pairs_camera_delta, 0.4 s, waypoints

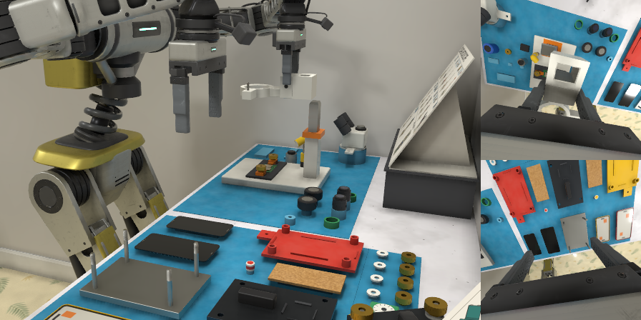R -64 -69 812, -1 96 30, -36 27 -89, 110. L 126 -206 1279, 0 96 29, -35 27 -90, 56. Base. Camera 1211, 1 -96 -30

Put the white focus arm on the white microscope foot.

R: position x=+0 y=+0 z=+0 | L: position x=+31 y=-4 z=+34 rotation rx=+0.1 ry=-0.1 rz=-0.2 grip=-9 | base forward=+0 left=+0 turn_left=+0.0
